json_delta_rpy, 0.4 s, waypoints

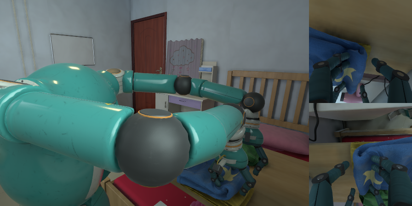R 536 -14 905, 14 16 -98, -85 53 -4, 51, tips 0 -35 145, 12 33 147, -12 33 146. L 602 93 904, -4 -20 -98, 93 -37 4, 51, tips 0 35 145, 12 -33 146, -12 -33 146. Base. Camera 407 -505 1273, -22 95 -24, 97 22 1

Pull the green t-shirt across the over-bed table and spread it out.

{"right": {"position": {"x": 22.4, "y": -14.2, "z": 8.5}, "rotation": {"roll": -4.7, "pitch": -8.5, "yaw": -1.0}, "grip": 0.42, "index": {"index_x": 0.0, "index_y": 1.6, "index_z": 0.0}, "middle": {"middle_x": 0.0, "middle_y": 1.6, "middle_z": 0.4}}, "left": {"position": {"x": 21.6, "y": -14.1, "z": 8.6}, "rotation": {"roll": -3.5, "pitch": -9.2, "yaw": 1.1}, "grip": 0.42, "thumb": {"thumb_x": 0.0, "thumb_y": 0.3, "thumb_z": 0.0}, "index": {"index_x": 0.0, "index_y": -0.9, "index_z": 0.2}, "middle": {"middle_x": 0.0, "middle_y": -1.9, "middle_z": 0.3}}}
